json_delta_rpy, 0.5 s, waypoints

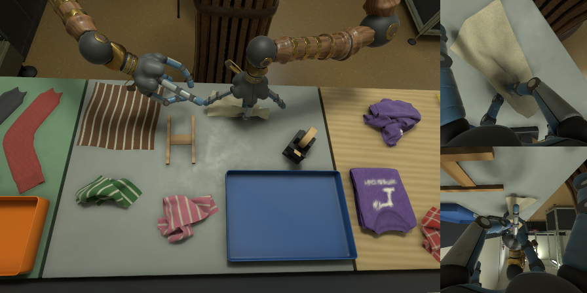R 418 -192 130, 0 79 -61, -71 43 55, 25, tips 0 -23 179, 139 0 161, 0 22 179, -139 0 161. L 412 25 28, 1 0 -100, -100 1 -1, 5, tips 0 -6 168, 148 0 156, 1 -30 179, -146 0 157. Base. Camera 890 -125 800, -37 7 -93, 1 100 7

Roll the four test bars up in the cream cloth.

{"right": {"position": {"x": 0.1, "y": 0.0, "z": 0.0}, "index": {"index_x": 0.7, "index_y": 0.0, "index_z": -0.6}, "middle": {"middle_x": 0.0, "middle_y": -0.6, "middle_z": -0.3}, "ring": {"ring_x": -0.7, "ring_y": 0.0, "ring_z": -0.6}}, "left": {"position": {"x": 0.9, "y": 0.0, "z": 4.2}, "rotation": {"roll": 0.1, "pitch": 0.2, "yaw": 0.0}, "grip": 0.00, "thumb": {"thumb_x": 0.0, "thumb_y": -3.5, "thumb_z": -2.8}, "index": {"index_x": 0.1, "index_y": 0.0, "index_z": -0.1}, "middle": {"middle_x": -0.3, "middle_y": 9.2, "middle_z": -3.7}, "ring": {"ring_x": -0.1, "ring_y": 0.0, "ring_z": -0.1}}, "base": {"forward": 0.1, "left": 0.0, "turn_left": 0.0}}
